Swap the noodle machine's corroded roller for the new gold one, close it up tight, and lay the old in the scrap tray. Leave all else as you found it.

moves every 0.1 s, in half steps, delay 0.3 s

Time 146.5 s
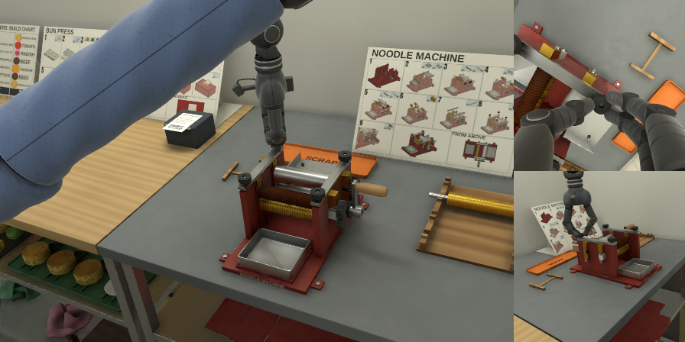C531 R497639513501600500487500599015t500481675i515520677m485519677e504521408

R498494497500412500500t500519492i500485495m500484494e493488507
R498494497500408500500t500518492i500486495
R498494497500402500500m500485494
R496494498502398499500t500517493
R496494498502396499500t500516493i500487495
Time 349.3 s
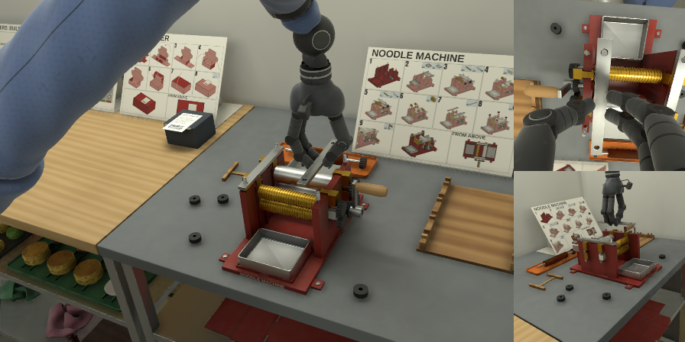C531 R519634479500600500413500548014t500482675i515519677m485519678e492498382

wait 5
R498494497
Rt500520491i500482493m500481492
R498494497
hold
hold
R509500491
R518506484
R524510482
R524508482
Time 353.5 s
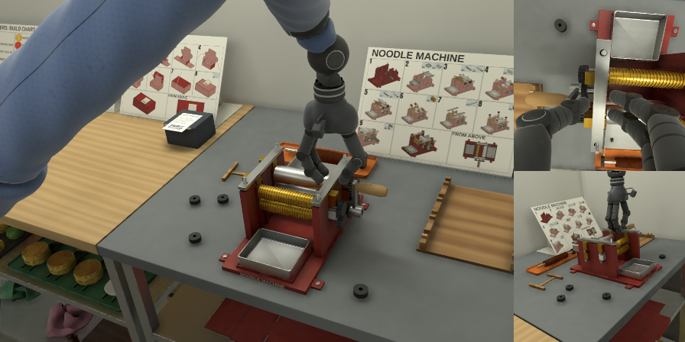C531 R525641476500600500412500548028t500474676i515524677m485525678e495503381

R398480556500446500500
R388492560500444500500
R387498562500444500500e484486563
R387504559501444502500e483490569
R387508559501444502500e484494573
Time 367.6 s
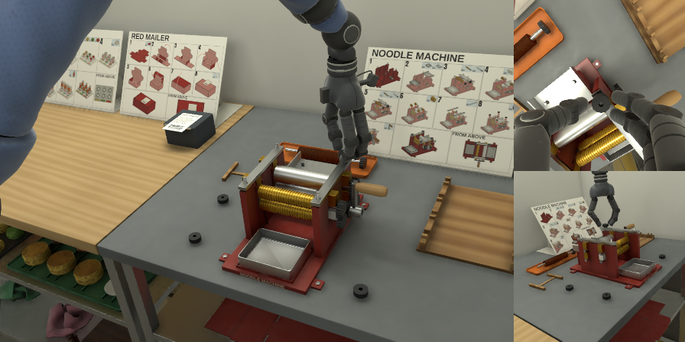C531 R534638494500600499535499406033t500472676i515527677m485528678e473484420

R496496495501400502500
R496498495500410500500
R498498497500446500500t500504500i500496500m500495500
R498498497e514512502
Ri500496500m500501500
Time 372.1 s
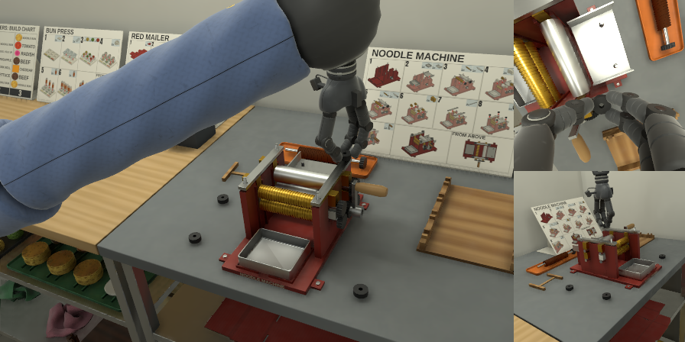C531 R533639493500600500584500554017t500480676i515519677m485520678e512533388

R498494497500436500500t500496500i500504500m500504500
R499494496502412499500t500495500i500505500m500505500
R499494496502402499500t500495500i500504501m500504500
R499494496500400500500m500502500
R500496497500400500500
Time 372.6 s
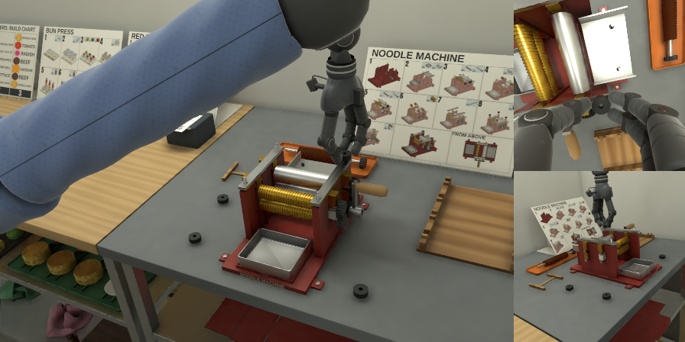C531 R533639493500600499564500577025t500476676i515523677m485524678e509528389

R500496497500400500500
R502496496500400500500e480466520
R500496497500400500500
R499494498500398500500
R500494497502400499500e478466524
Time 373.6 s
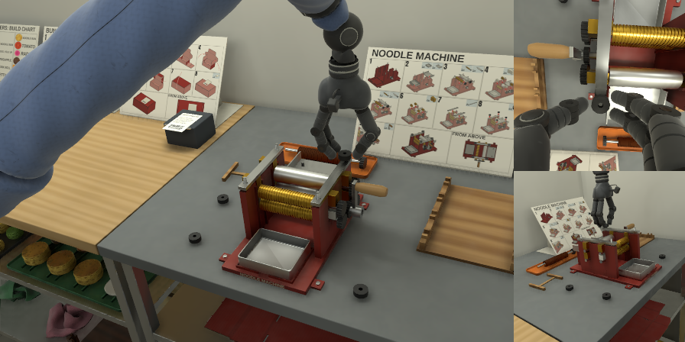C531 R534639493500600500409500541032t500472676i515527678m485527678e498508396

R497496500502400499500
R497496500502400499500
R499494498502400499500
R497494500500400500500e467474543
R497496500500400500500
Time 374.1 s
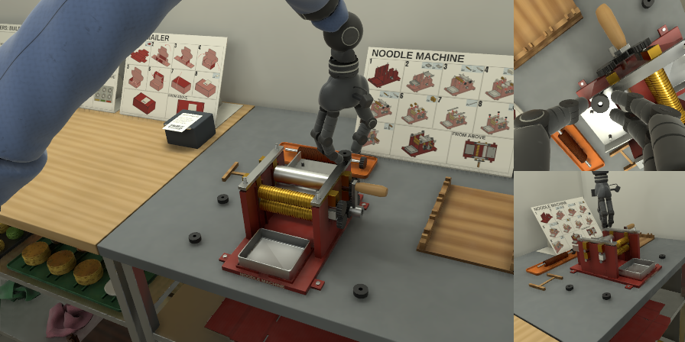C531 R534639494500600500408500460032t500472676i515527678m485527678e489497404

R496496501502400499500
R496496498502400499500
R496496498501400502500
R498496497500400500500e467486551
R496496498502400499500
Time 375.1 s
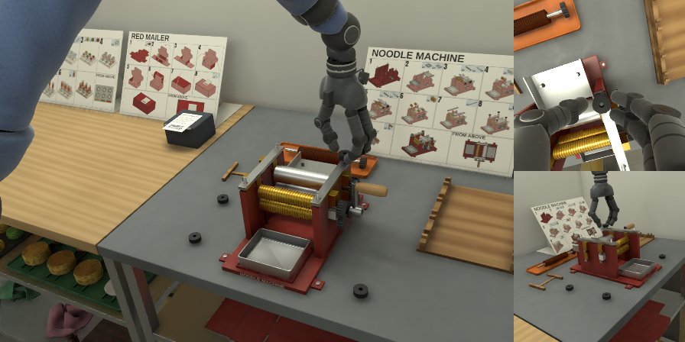C531 R533639494500600500571500429032t500472676i515527678m485527678e468483425

R498498497500436500500t500504500i500495500m500495500e496508525
R498498497502474499500t500504500i500496500m500501500
Rm500501500
Rt500503499i500497499m500496499e518514497
Rt500510496i500491497m500489497
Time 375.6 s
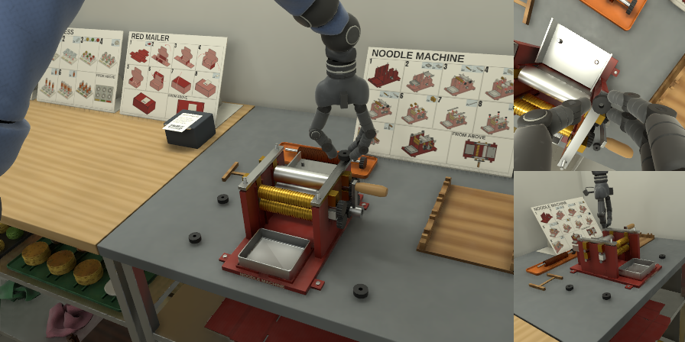C531 R533639494500600499600500496023t500476676i515521678m485523678e460480435

Rt500512495i500490496m500488496
R497496500500502500500t500514494i500488495m500487495
R497496500500534500500t500515494i500487495m500486495
R499496498500576500500t500517492i500485494m500484494
R500496500500598500500t500519492i500484494m500483494
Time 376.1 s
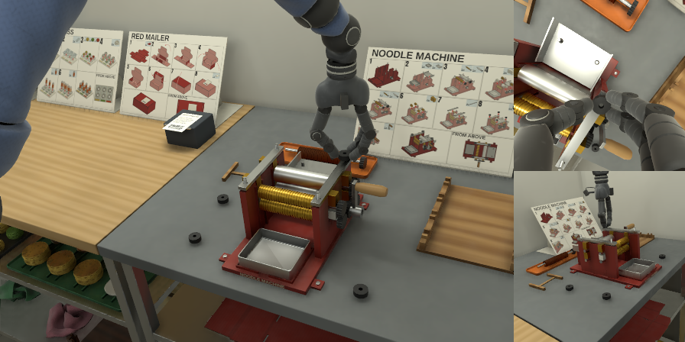C531 R533639494500600500600500496018t500480675i515519677m485521678e461481434

R500496500500604500500
R500496500500604500500t500520492i500484494m500483494
R500496500500604500500t500519492
R499496498500604500500
R499498498500604500500t500518492i500485494m500484494
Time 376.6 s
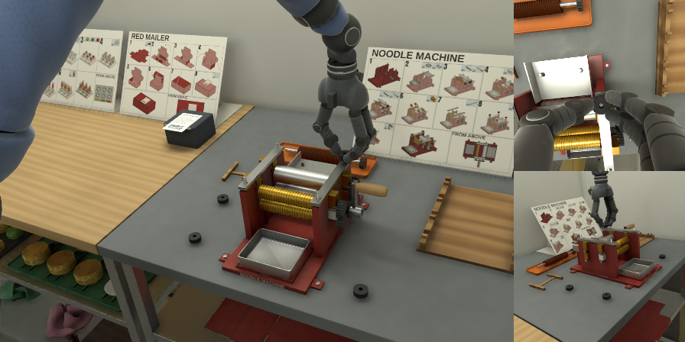C531 R534640494500600500571500430016t500480675i515518677m485520677e469483425

R500498497500602500500t500517493i500486495m500485495
R500498497500602500500
R499498496500604500500i500487495m500486495e543540474
R499498496500604500500t500516493
R498498497498602501500
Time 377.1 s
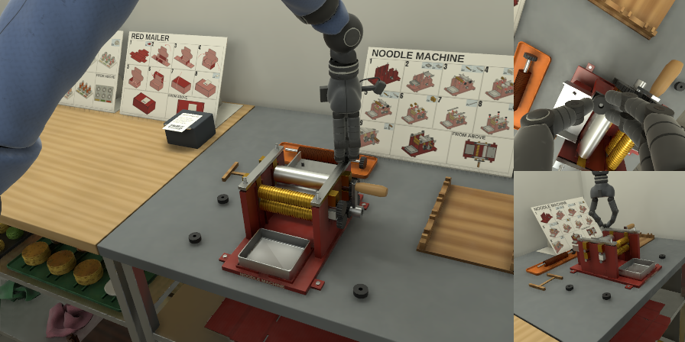C531 R534639494500600500484500401016t500480675i515518677m485520677e480490412

R498498497498604501500
R498498497500604500500t500516494i500488496
R496498495500602500500e538546480
R496498495500602500500
R496498495498604501500t500515494m500487496
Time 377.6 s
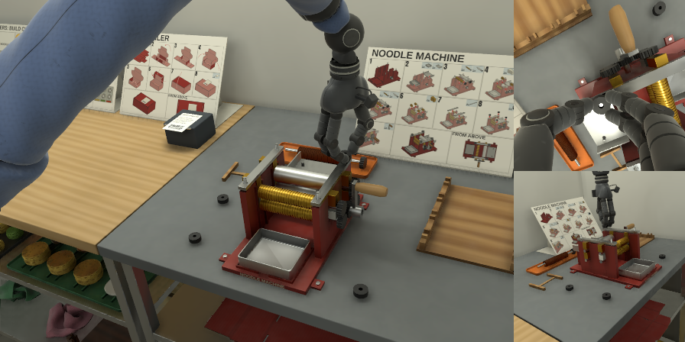C531 R535639494500600500410500456016t500480675i515518677m485520677e491499403

R496498495498604501500
R495498496500602500500e531548488
R495498496500604500500t500514494i500489496m500488495
R495498496500604500500t500513495i500490497m500489496
R495500496500602500500
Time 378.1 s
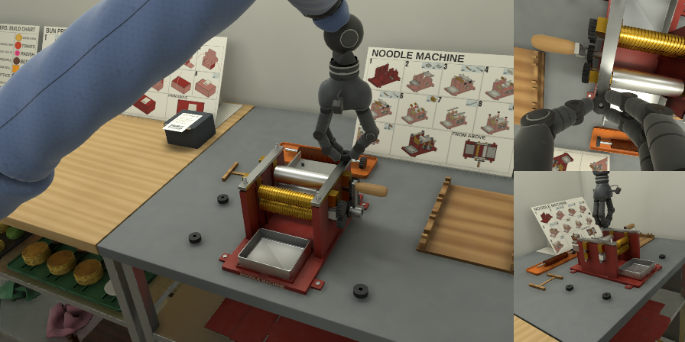C531 R535639493500600500412500548016t500480675i515518677m485520678e499510395

R494498499500602500500e525546497
R494498499500604503500
R494500499500604503500
R494500499500602500500e520544500
R494498499500600500500t500512495i500491496m500489496
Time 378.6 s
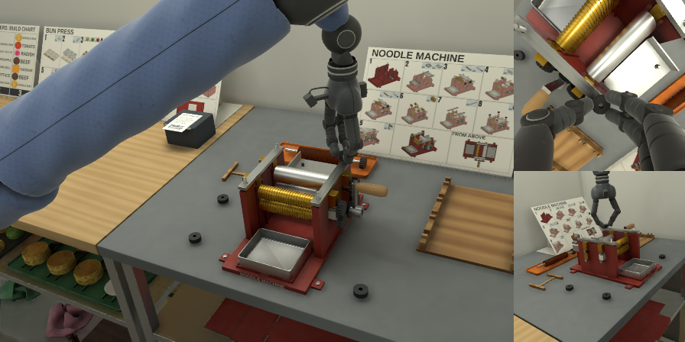C531 R534639493501600500488500599016t500480675i515518677m485520678e506521390

R494498499500598500500
R496500501500598500500t500511496i500491497m500490497
R497498500500572500500t500505499i500496499m500495499e509522509
R496496498500534500500t500499500i500500501m500500501e498496511
R496496498500496500500t500498500i500501500m500502500e489474513
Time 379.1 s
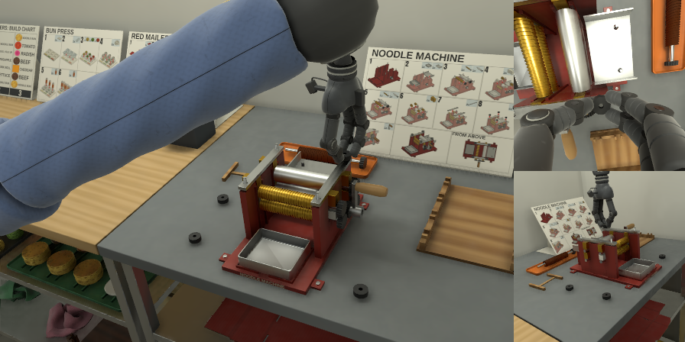C531 R534639493500600500572500569016t500480675i515518677m485520678e511531388

R498496497500470500500t500497500i500502500m500502500e493484510
R498494497500444500500t500496499i500504499m500503499
R499494496500422500500t500496500i500507499m500505499
R499494496500408500500t500496501i500507500m500505500
R499496496500404500500i500505501m500503500
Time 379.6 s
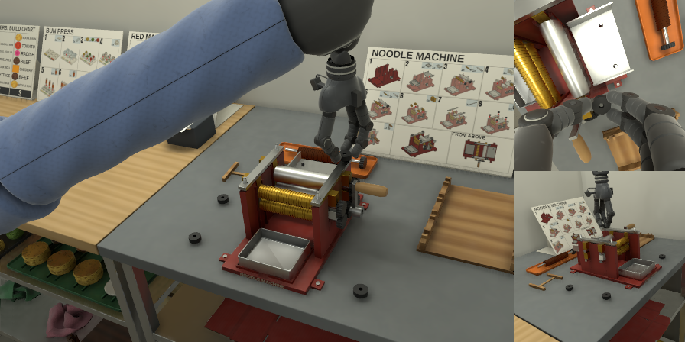C531 R533639493500600500578500562022t500477676i515520678m485523678e510530389

R499494496502404499500t500498501i500502501
R500496497502404499500e483468514
R500496497500404500500t500499500
R500496497500404500500
R502494499500404500500
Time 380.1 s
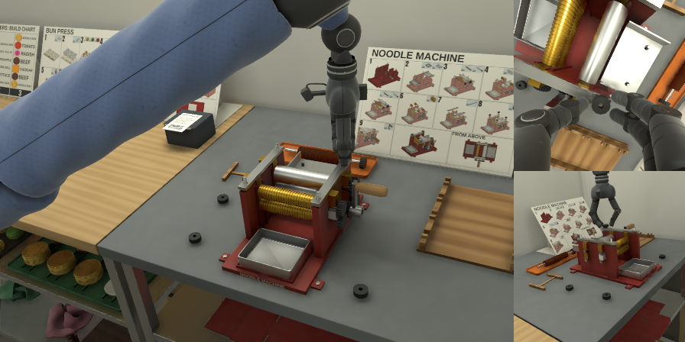C531 R534639493500600500505500600032t500472676i515527678m485527678e506522390

R502494499502406499500e479468522
R499496498502406499500
R499496498500406500500
R499496498500404500500
R500496500500404500500e475468530
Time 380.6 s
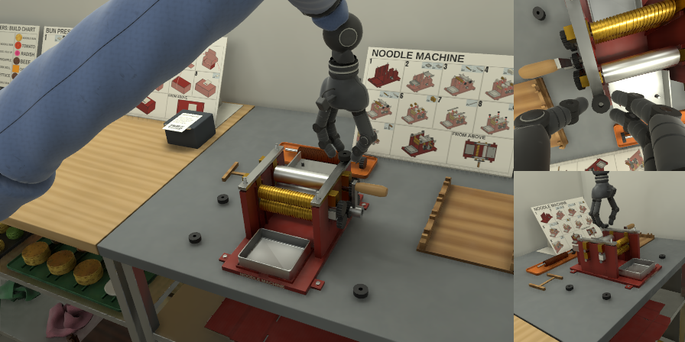C531 R534639493500600499432501574033t500472676i515527678m485527678e500511395

R497498500503404500500
R497496500502404499500i500499500
R499498498502404499500t500505500i500495500m500492500
R497496500500406500500m500490500e470474541
R499498498500430500500i500495500m500496500
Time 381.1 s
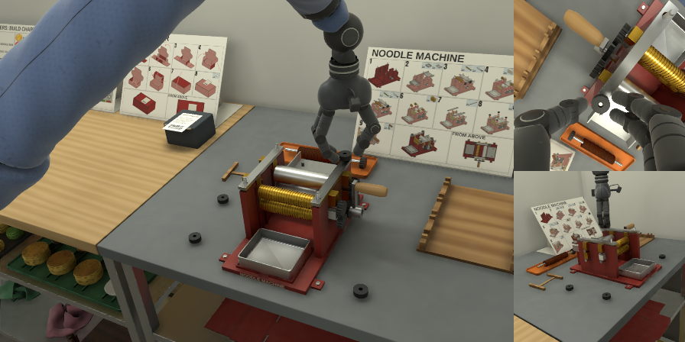C531 R535639493500600500401500486033t500472676i515527678m485527678e493501401

R497498500502468499500t500505500i500495500m500496500
R499498496503516500500i500495500m500501500
R501498494501562502500t500501500i500499500m500499500
R499498496500588500500t500510496i500493497m500491497
R498498497500596500500t500521491i500486494m500482493e536542482
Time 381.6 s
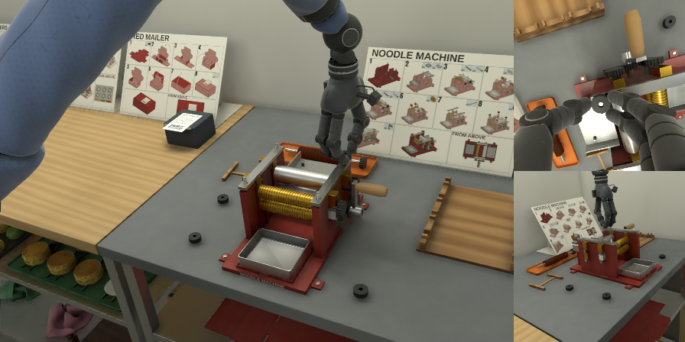C531 R534640494500600500425500434022t500477676i515522678m485521678e486494407

R495496496500596500500t500525488i500482492m500478491
R495496496500594500500t500523489i500484493
R495496496500594500500t500523489i500484494m500479492
R495496496498594501500
R495496496498596501500e530544493
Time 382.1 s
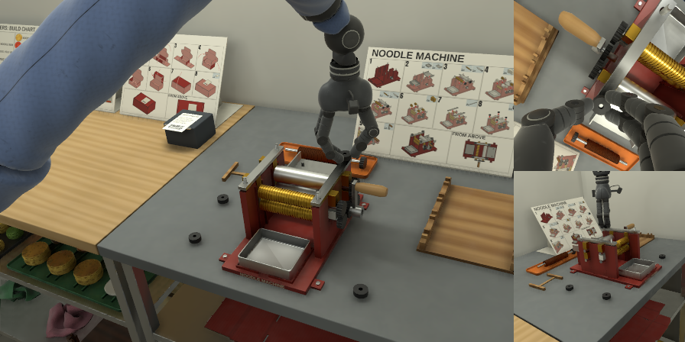C531 R535640493500600500400500509015t500480676i515517677m485519677e494502400

R494496499500596500500
R494496499500594500500
R496496498500594500500t500522490i500485494m500480492
R496496498500594500500e523542498
R494496499500594500500
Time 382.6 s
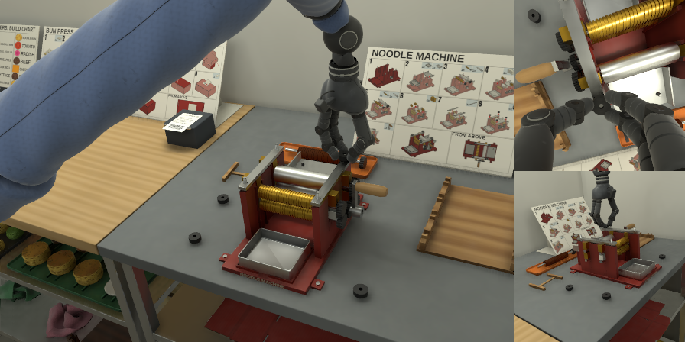C531 R534640493500600500436500577015t500480676i515517677m485519677e501513393

R494496499498572501500t500521491i500486495m500481493
R496496498498534501500
R496496498500508500500
hold
hold
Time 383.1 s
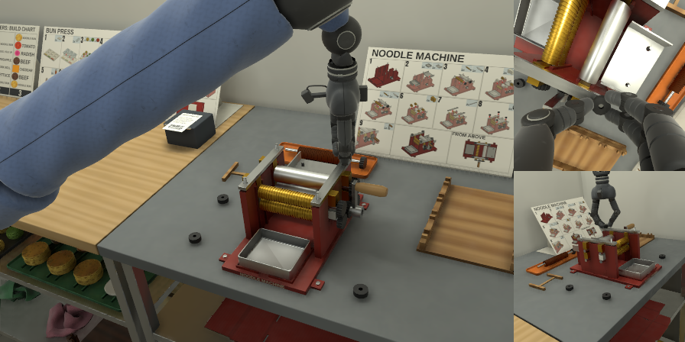C531 R534640493500600500514500599015t500480676i515517677m485519678e507522390

R497496500500520500500t500520491i500487495
R497496500500548500500m500481493e499500513
R496496498500550500500t500519492i500488496e493488515
Rm500482493
R499496498500508500500
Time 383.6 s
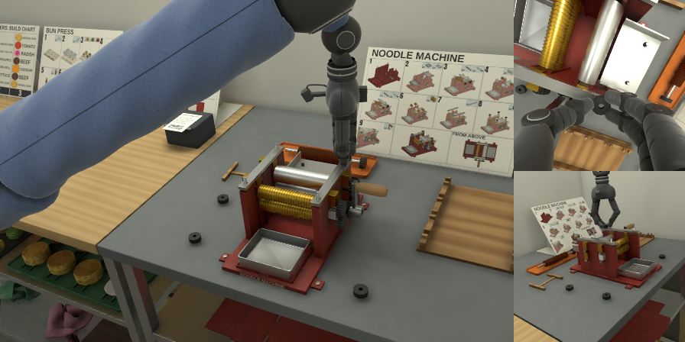C531 R534640493500600500524500597015t500480676i515517677m485519678e507523390

hold
Ri500490496
R499496498500522500500
R497496500500550500500t500519492
R499496498500552500500t500518492i500491496
R502496496500528500500i500494498m500479492
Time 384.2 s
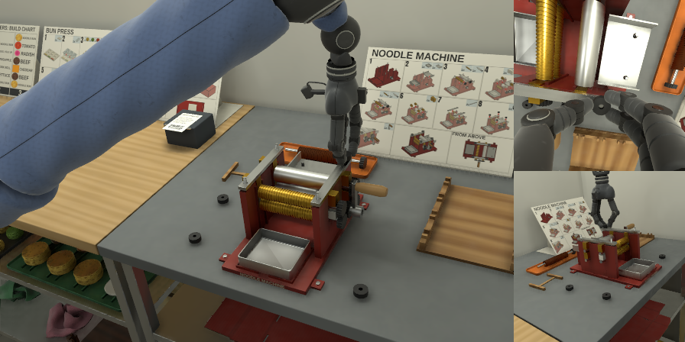C531 R533640493500600500539500592016t500480676i515516677m485520678e506521391

R501496494500510500500t500517493i500496499
hold
Rt500516494i500498499m500480493
Rt500508497i500499499m500490497
Rt500499500i500500499m500499500
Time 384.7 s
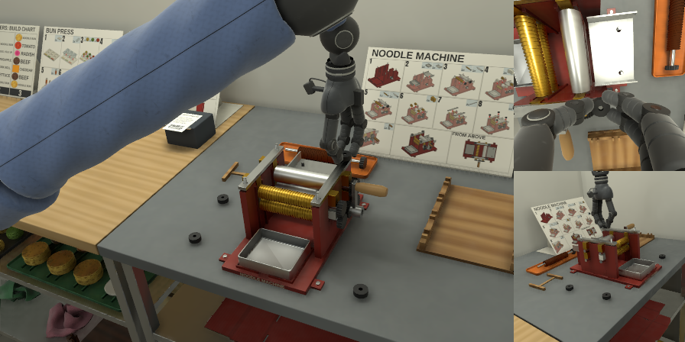C531 R533640494500600500563500578014t500480676i515513676m485522678e508524390

Rt500498500i500502500m500501500
Rt500497500i500503500m500502500
Rt500496500i500504500m500503500
Rt500494500i500512500m500505499
Ri500515501m500505499
Ri500517502m500502500
Ri500508501m500499500
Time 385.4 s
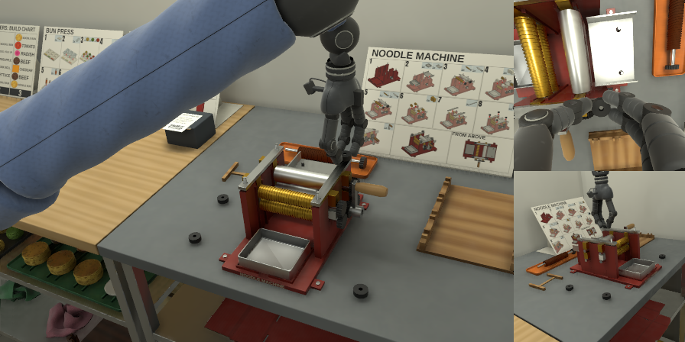C531 R533640494500600500563500578020t500477676i515514676m485525679e508525390

Rt500499501i500501501e499500508
R496482498m500499500e490480510
R498458497t500497500i500499500m500501500e477454512
R497442482500480500500t500497500i500501500m500503500e467440499
R496444456500450500500t500497500e466442477
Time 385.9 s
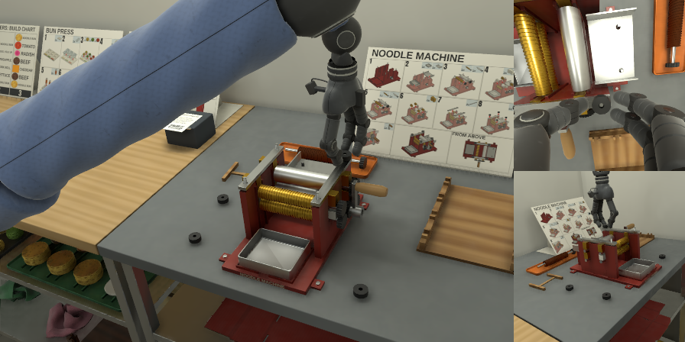C531 R534640493500600500564500577035t500472676i515530678m485528678e507524390

R496460429500426500500e468446452
R495478405500412500500e469450436
R495498393500406500500e467454433
R495510393500404500500e466458438
R494520396498404501500e467464447
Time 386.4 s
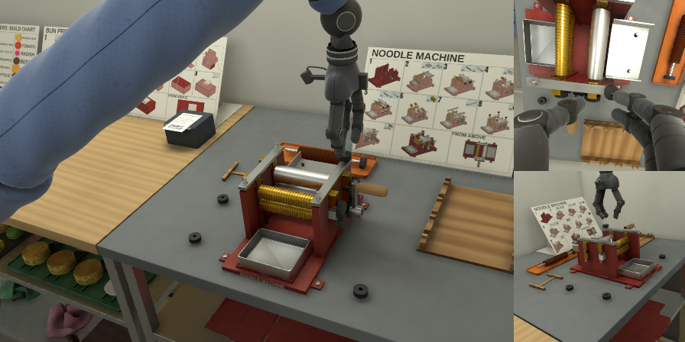C531 R533629485501600500537500593039t500468677i515530678m485531678e499508384

R494528396498404501500e470468455
R494538399500404500500e472474461
R496544402500404500500
R496554409500404500500
R497564416499404498500
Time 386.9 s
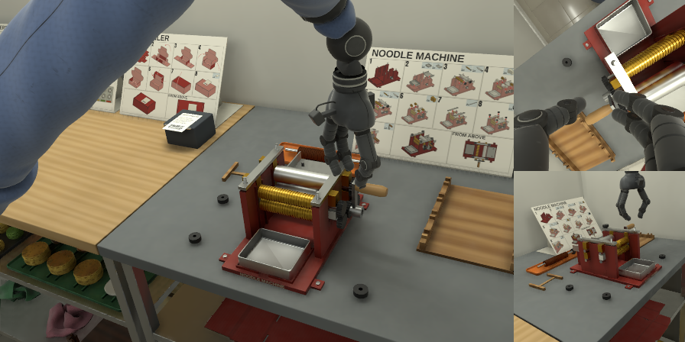C531 R532633458500600500451500587040t500468677i515530678m485531678e489496367

R494574430499406498500
R495580445499410498500
R496578464500418500500
R498568480502432499500
R497552490502454499500
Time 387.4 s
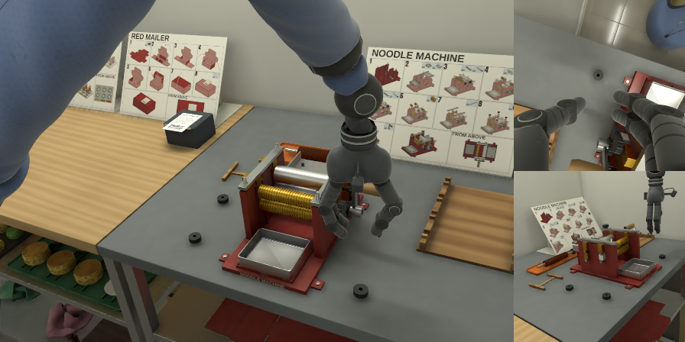C531 R531650435500600500402500518040t500468677i515530678m485531678e484492361

R496536495500478500500
R498520497
R499506498
hold
hold
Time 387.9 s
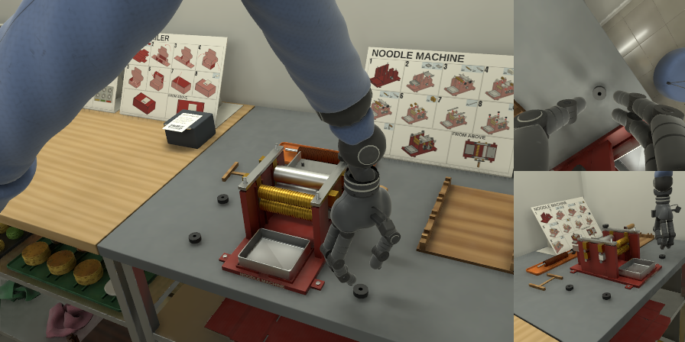C531 R531666429499600500406499467040t500468677i515530678m485531678e489497367

hold
R497498500
hold
R498498501
hold
R497498500
hold
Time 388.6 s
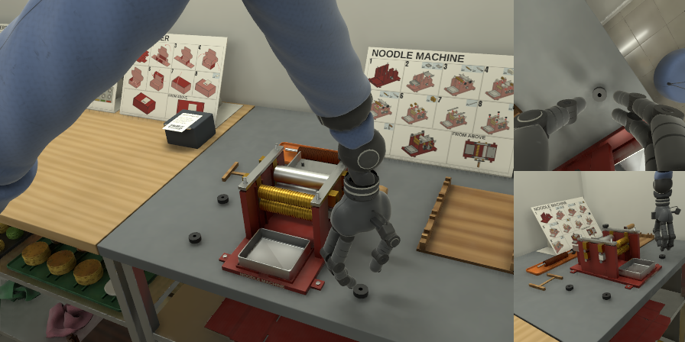C531 R531668430499600500406499466040t500468677i515530678m485531678e490498367

hold
R500514497t500501500i500499500m500499500
R502532496t500505499i500496499m500496499
R500542497t500502500i500498500m500497500
R500540497500500497500t500506499i500495499m500495499
R498532497t500502500i500498500m500498500
R498520497t500504500i500496500m500496500
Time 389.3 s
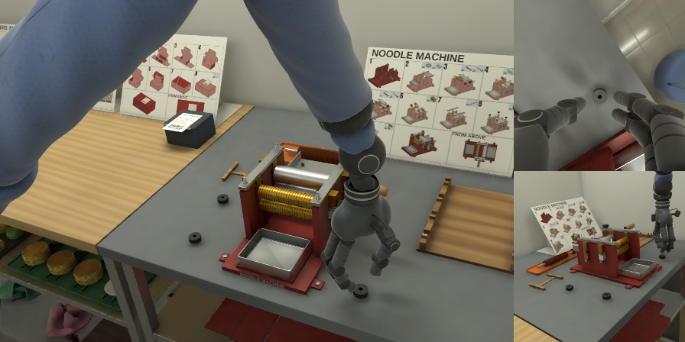C531 R531670430499600500406499466039t500469677i515530678m485530678e492500368

R497508500t500504501i500496501m500496501
R497502500m500496500
Rt500504500i500495500m500495500
Rt500508497i500493498m500493498
Rt500517493i500487495m500487495
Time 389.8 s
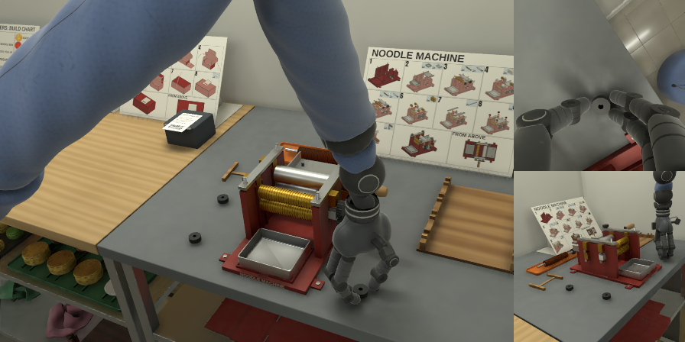C531 R532680429500600500406500466027t500475676i515524678m485525678e496505370

Rt500514494i500491496m500489496
Rt500511496
Rt500511496
R499496498i500492498
hold
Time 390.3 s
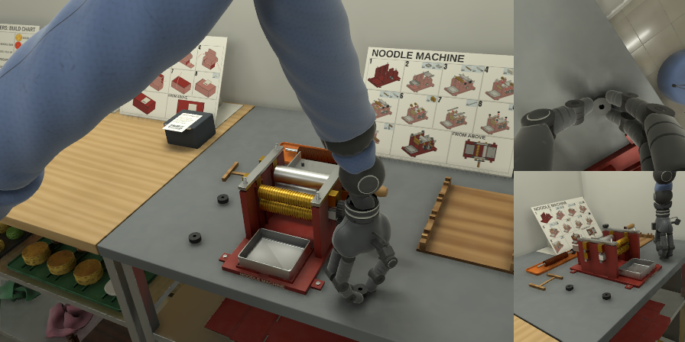C531 R532680429500600500406500466016t500480675i515519677m485521677e496505370

hold
hold
R499474498500488500500
R497452500500472500500
R492430503500444500500t500510496i500493497
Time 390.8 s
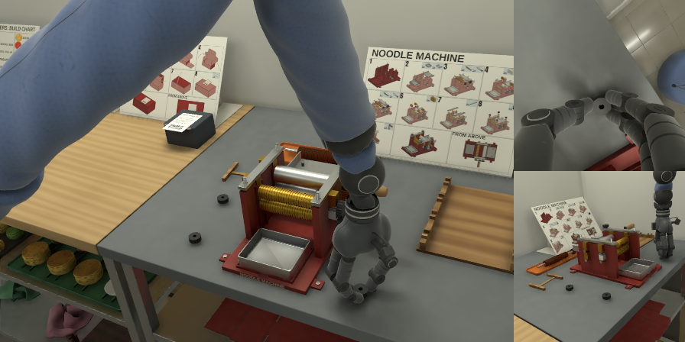C531 R532680429500600500406500466016t500480675i515518677m485521677e496505370

R491420509500416500500t500511496i500492497m500489497
R487414517500402500500t500513495i500490496m500488496
R484418522500398500500t500515494i500489496m500486495e447438543
R480420527500398500500
R479420532500398500500
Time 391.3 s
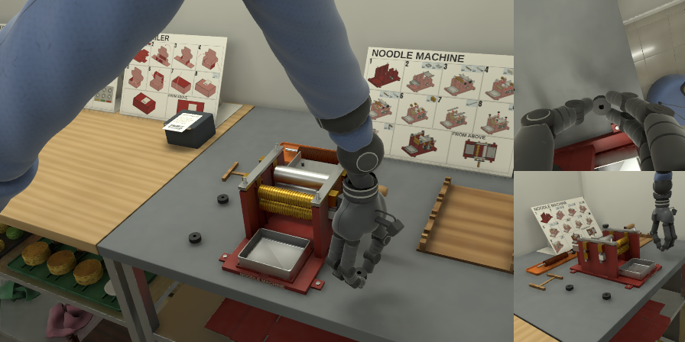C531 R531669430500600500420500440016t500480675i515518677m485520677e488495372

R476424535500398500500
R472426537501398502500
R469430539501398502500e457464529
R469436542500400500500e481486491
R468442545500402500500e503504466
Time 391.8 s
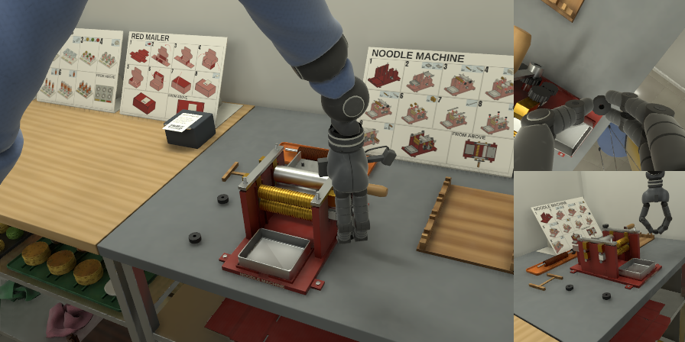C531 R526647438501600500511500401016t500480675i515518677m485520677e471477382

R467448546501404502500e514512465
R468466545500414500500e532524469
R469488539498430501500e554542469
R480510524498456501500e562554470
R491522509500480500500e559554475
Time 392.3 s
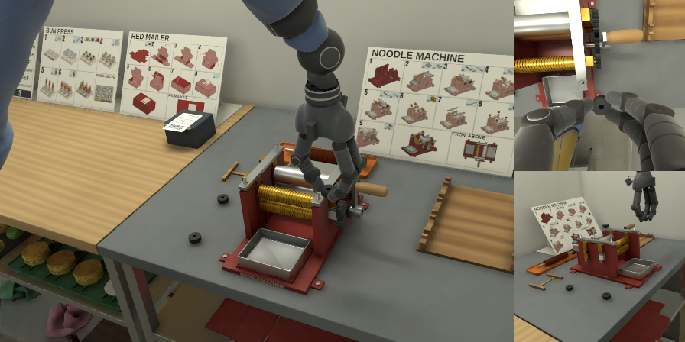C531 R518631450500600500586500448016t500480675i515518677m485520677e464471379

R497518500t500512496i500491497m500488496e539536486
Rt500509497i500494498m500491497
hold
hold
Rt500509497
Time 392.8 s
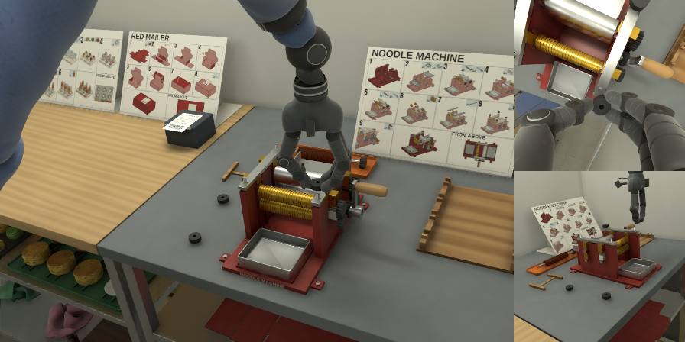C531 R514633456500600500598500482016t500480675i515518677m485520677e475481371

hold
hold
hold
hold
R499504508500484500500e532530497
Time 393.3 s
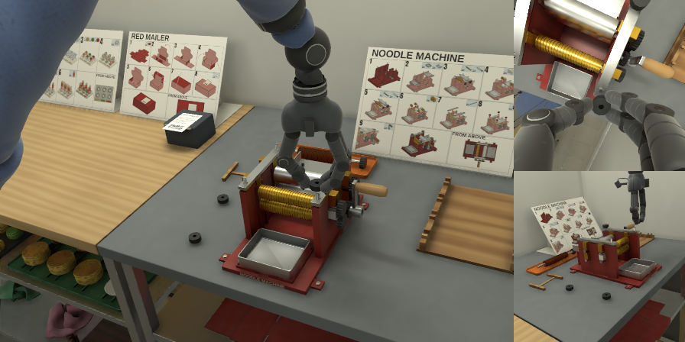C531 R514633456500600500598500482017t500480676i515518677m485520677e475481372

R500510517500470500500e541540502
R500516517500470500500
R498514511500480500500t500511497i500493498m500490497
R495512506500490500500t500509497i500494498m500491497
R496510501t500508497i500495498m500492497
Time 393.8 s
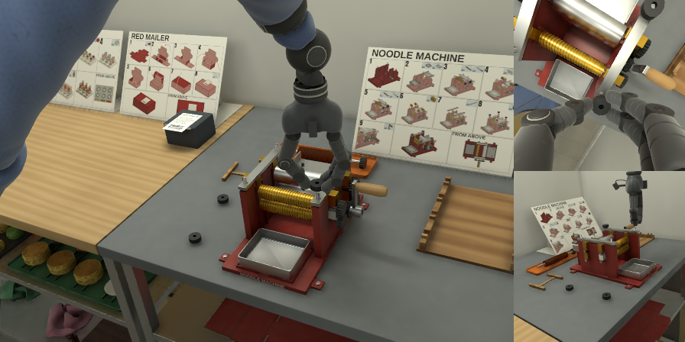C531 R515635459500600500600500495017t500480676i515518677m485520677e479485371

R498506497
Rt500507498i500496499m500493498
hold
hold
R498502497
